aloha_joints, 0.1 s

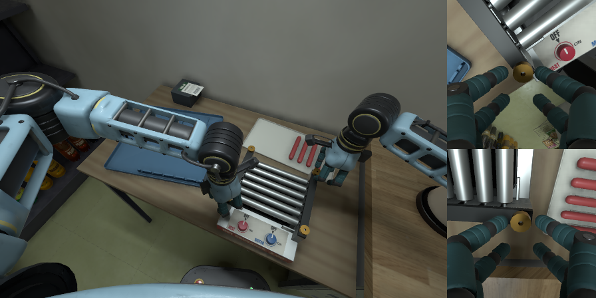R joints 50 62 -56 117 73 -96 65, 416 -256 862, -1 0 -100, 96 -27 -1, 29, tips 18 -22 131, 19 23 131, -19 22 131, -19 -21 131. L joints 88 25 -100 122 -97 82 -48, 317 24 862, 0 0 -100, -83 -56 0, 28, tips 19 22 131, 19 -22 131, -19 -22 131, -19 22 131. Torso joints 656. Base. Camera 126 5 1346, 58 5 -81, 8 -100 0
[1.544, 0.434, -1.751, 2.138, -1.696, 1.424, -0.836, 0.25, 0.019, 0.022, 0.131, 0.019, -0.022, 0.131, -0.019, -0.022, 0.131, -0.019, 0.022, 0.131, 0.872, 1.078, -0.971, 2.048, 1.281, -1.680, 1.135, 0.26, 0.018, -0.022, 0.131, 0.019, 0.023, 0.131, -0.019, 0.022, 0.131, -0.019, -0.021, 0.131, 0.656, 0.000, 0.000, 0.000]

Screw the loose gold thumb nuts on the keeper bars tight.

[1.509, 0.404, -1.723, 2.137, -1.714, 1.453, -0.178, 0.25, 0.019, 0.022, 0.131, 0.019, -0.022, 0.131, -0.019, -0.022, 0.131, -0.019, 0.022, 0.130, 0.911, 1.058, -1.003, 2.008, 1.281, -1.671, 0.520, 0.26, 0.018, -0.022, 0.131, 0.019, 0.023, 0.131, -0.019, 0.022, 0.131, -0.019, -0.021, 0.131, 0.655, 0.000, 0.000, 0.000]
